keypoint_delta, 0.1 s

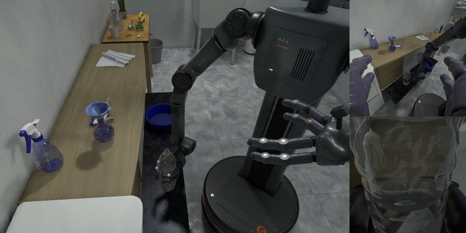R -68 1033 715, -56 0 -83, 83 0 -56, 22, tips 22 -24 174, 22 18 173, -22 17 173, -22 -16 173. L 249 414 431, -68 32 66, 68 -8 73, 151, tips 22 88 176, 22 -88 176, -22 -88 176, -22 88 176. Camera 1616, 0 66 75, 100 0 0

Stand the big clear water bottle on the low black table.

R500508500513503491487503509t500509498i500488497m500488497r500512497 L501510501
